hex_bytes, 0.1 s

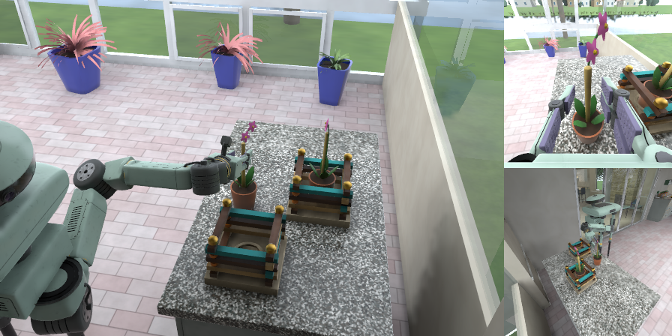R -35 744 1073, 31 34 88, 94 0 -34, 41. Base. Camera 967, 0 59 81, 100 0 0

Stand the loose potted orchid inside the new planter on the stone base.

8037FC877800800800A8A800800800
